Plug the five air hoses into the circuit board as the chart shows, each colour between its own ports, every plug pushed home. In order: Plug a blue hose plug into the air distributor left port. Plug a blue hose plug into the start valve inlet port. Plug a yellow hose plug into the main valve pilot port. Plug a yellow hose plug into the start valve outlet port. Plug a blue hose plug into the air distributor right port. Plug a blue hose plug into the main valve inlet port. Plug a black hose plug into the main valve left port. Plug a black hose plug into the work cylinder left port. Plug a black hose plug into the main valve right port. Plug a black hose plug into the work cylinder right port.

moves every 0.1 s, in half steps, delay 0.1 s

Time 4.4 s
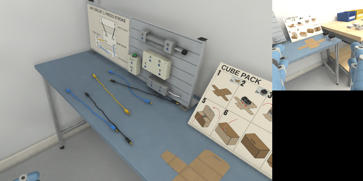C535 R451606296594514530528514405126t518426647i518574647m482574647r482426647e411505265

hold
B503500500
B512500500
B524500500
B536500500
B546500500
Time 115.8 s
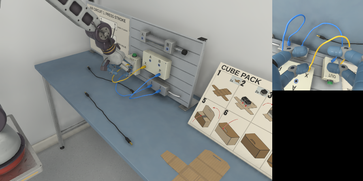C535 R485618459535588533413517546034t519475631i518525631m482525631r482475631e409502389

R425522567495466496500
R434526578495464496500
R440528584492466498500
R444528585490466499500
R447528588482466503500
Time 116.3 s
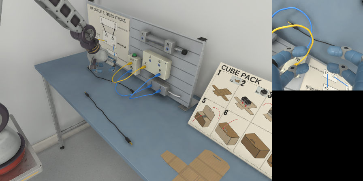C535 R465625478528588539404524515034t519475631i518525631m482525631r482475631e407504397

R447528588473468506500
R447526588466470508500
R447524588463470511500
R447526588460472513500
R447526588461474511500
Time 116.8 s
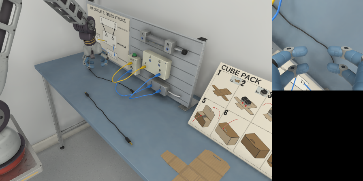C535 R450632502512597521403516480034t519475631i518525631m482525631r482475631e410514419

R447528588468478509500
R449530583477482507500
R455530572488488505500
R465532558495494503500
R477532539
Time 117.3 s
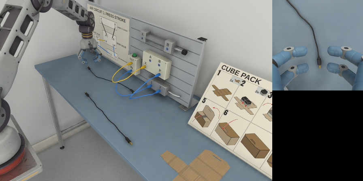C535 R436640524503600496408501460034t519475631i518525631m482525631r482475631e409535444

R487534521
R493520508
hold
hold
hold
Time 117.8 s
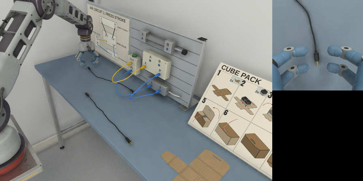C535 R432646529502600495409500459034t519475631i518525631m482525631r482475631e408542450

R504520499500494500500t500501500i500498500m500498500r500502500
R507538498500490500500t500502500
R505546497500492500500t500506497i500490496m500490496r500510496
R503542497500494500500t499500500i500499500m500499500r500501500
R503538499500496500500t499500500i500499500m500499500r500501500
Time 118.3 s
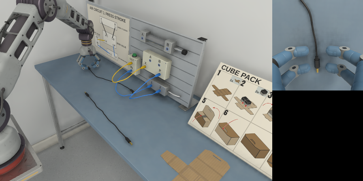C535 R433654529502600495411500454025t519479630i518520629m482520629r482480629e409544451

R500526500t500506498i500490496m500490496r500510496
R500512500t500500501i500500501m500500501r500500501
Rt500502499i500497499m500497499r500503499
R500500500t500497502i500506503m500506503r500494503
hold
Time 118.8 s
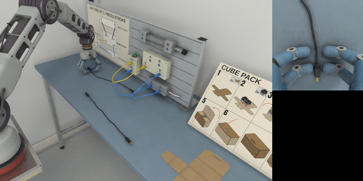C535 R434659529502600495412500453021t518480630i518517629m482517629r482483629e410547453

Rt500501501i500500502m500500502r500500502
Rt500505500i500496500m500495500r500504500
R500502500t500507500i500495500m500495500r500505500
Ri500495500m500495500r500505500
Rt500503500i500495500m500495500r500505500
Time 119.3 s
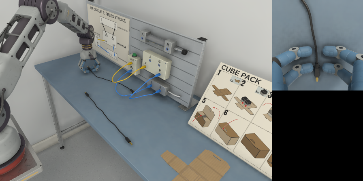C535 R433659529502600495412500453016t518485631i518516630m482516630r482484631e410547453

Rt500502500i500495500m500495500r500505500
Rt500503500i500495500m500495500r500505500
Rt500504500i500495500m500501500r500500499
Rt500504500i500495500m500501500
Rt500504500i500495500r500499499
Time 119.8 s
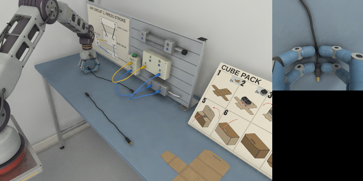C535 R434659529502600495412500453004t518489631i518509631m482513631r482486631e410547453

Rt500504500i500495500
Rt500504500i500495500
Rt500505499i500494499
Rt500501499i500498499
Rt500510492i500485489m500486492r500514492
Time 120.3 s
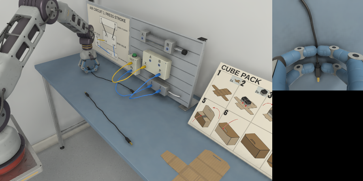C535 R434659529502600495412500453000t518492632i518506632m482514631r482486631e410547453

Rt500518485i500474477m500474482r500526482
Rt500524479i500467467m500468473r500532473
Rt500521482i500470472m500472478r500528479
Rt500521482
Rt500521481i500469471m500471477r500529477
Rt500522481i500469470r500530477
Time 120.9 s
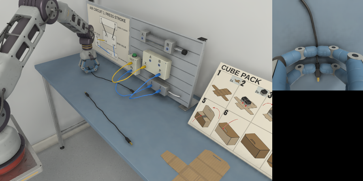C535 R434659529502600495412500453000t518493631i518505631m482511629r482488629e410547453

Rt500522480i500468469m500470476r500530476
hold
R500498500
R498476499
R497446497503504499500m500470475
R493418496507508498500r500531475
R490404493511510497500
R484398491518514497500
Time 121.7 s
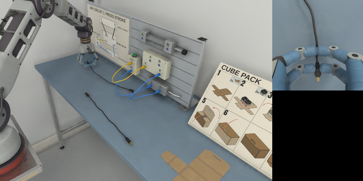C535 R432646528503600499410502456000t518493631i518505631m482511629r482488629e408540449

R481394488526516498500
R481394488532518498500
R479394487534518498500
R479394487535518501500
R479394487537520501500
